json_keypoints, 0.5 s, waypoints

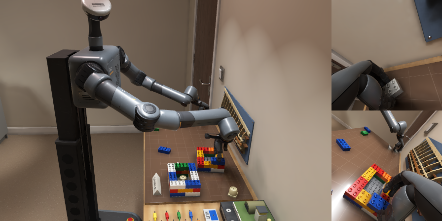R 644 -128 102, 0 0 -100, -1 100 0, 42, tips 17 18 123, 26 76 125, 6 76 124, -13 40 67. L 599 448 31, 1 -1 -100, -77 -64 -1, 28, tips 16 -24 124, 25 -68 125, 6 -68 124, -13 -42 58. Base. Camera 477 -1283 825, -7 91 -40, 100 8 2
{"right": {"points": [644.3, -127.4, 222.4, 644.6, -159.0, 102.6, 644.2, -96.9, 102.3], "thumb": [16.7, 17.6, 123.5], "index": [26.2, 76.1, 124.9], "middle": [5.6, 76.3, 124.4], "ring": [-13.1, 40.1, 66.7]}, "left": {"points": [596.9, 448.4, 151.4, 580.4, 432.2, 31.3, 616.9, 462.8, 31.6], "thumb": [16.3, -23.7, 123.5], "index": [25.4, -67.6, 124.8], "middle": [5.6, -67.9, 124.5], "ring": [-13.4, -41.8, 58.0]}, "base": [0.0, 0.0, 0.000]}

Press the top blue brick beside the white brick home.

{"right": {"points": [648.2, -97.6, 217.4, 647.0, -128.9, 97.4, 646.7, -66.4, 97.4], "thumb": [16.7, 17.7, 123.5], "index": [26.5, 76.1, 124.9], "middle": [5.6, 76.2, 124.3], "ring": [-13.1, 40.1, 66.8]}, "left": {"points": [597.6, 449.0, 149.4, 585.6, 437.3, 29.4, 611.5, 458.5, 29.4], "thumb": [17.5, -30.4, 122.5], "index": [25.5, -63.5, 123.4], "middle": [5.6, -64.3, 123.5], "ring": [-13.2, -41.1, 58.6]}, "base": [-0.1, 0.0, 0.000]}
